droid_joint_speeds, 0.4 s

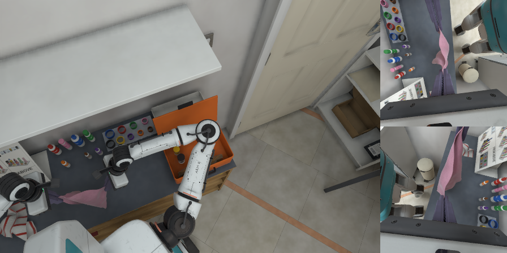R joints 115 60 -104 131 110 -58 -11, 354 -100 240, 9 50 -86, 98 -20 -1, 2. L joints 125 20 -99 95 123 -92 -34, 402 51 330, 0 1 -100, -96 28 0, 2. Torso joints 357. Base. Camera -13 -242 1281, 31 -26 -91, -65 -76 -1

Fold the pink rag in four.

[0.39, -0.15, 0.00, -0.06, 0.24, -0.62, 0.28, 0.98, -0.05, -0.06, 0.01, 0.07, -0.03, 0.08, 0.06, 0.98, -0.003, 0.000, 0.000, 0.000]
